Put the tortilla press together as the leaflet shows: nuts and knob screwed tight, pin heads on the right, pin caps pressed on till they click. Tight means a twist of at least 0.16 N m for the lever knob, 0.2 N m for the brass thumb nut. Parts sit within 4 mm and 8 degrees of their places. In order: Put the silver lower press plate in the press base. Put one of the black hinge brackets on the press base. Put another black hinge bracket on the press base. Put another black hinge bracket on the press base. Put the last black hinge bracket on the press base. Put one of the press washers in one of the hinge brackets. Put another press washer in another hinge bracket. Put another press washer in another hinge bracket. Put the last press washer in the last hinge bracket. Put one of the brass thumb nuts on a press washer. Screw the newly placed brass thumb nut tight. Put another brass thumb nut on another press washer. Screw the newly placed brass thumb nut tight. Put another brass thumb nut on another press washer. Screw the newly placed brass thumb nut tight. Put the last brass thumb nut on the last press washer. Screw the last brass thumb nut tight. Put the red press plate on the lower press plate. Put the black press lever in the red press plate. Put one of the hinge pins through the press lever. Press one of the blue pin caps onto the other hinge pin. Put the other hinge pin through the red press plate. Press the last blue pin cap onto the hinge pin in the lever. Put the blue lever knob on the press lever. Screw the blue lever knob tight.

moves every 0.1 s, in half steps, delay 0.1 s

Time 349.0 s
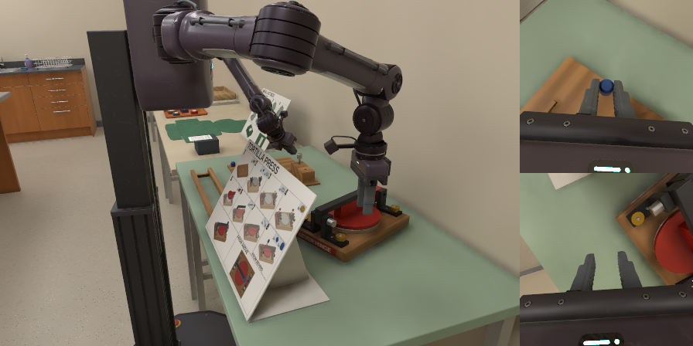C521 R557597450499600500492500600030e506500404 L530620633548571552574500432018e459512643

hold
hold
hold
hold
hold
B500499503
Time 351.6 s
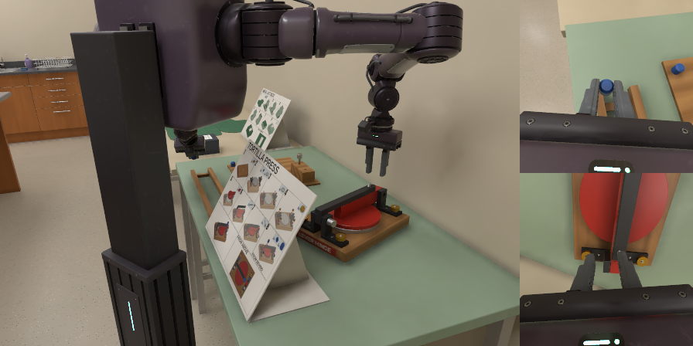C521 R579597507500600499421500562030e578500439 L427618612494571571600500508018e370512566

B499495511
hold
hold
hold
hold
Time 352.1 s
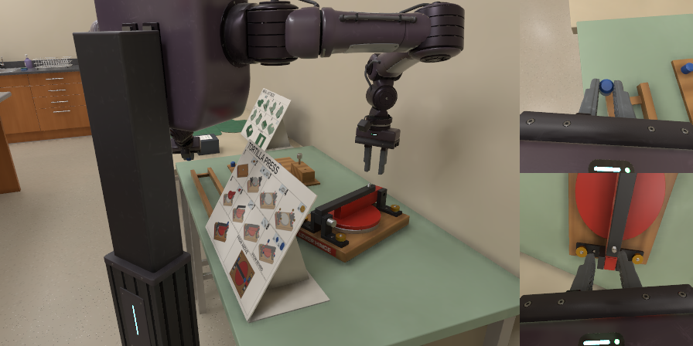C521 R579597509500600499420500560030e580500441 L425618611493571570600500510018e369512564

hold
R489502513502500499503
R480504534
R467508564508498497500
R455512587516496491500
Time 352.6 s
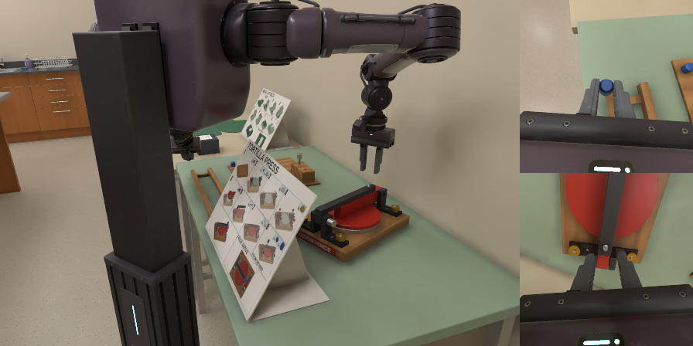C521 R575598517501600502420499560033e579502447 L425618611493571570600500510018e369512563

R447514600522494486500
R444514607528494484500e489514563
R444514607530494483500e485512565
R446512609529492482500
R446512609529492482500
